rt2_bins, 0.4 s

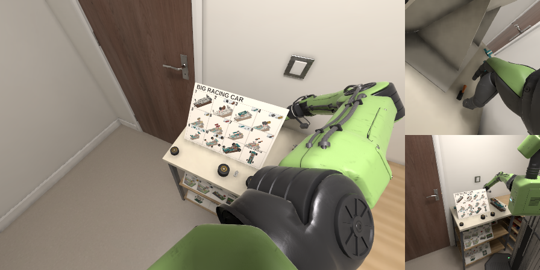R 306 -646 59, 8 -12 -99, 85 52 0, 39, tips 15 10 125, 15 84 125, 6 44 74, -10 40 66. Base. Head -38 52. Camera 109 -46 667, 49 -38 -79, -61 -79 0

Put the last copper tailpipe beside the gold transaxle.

0 128 128 96 128 128 128 152 128 128 128 128 128 128 128 128 128 128 128 128 128 128 128 128 128
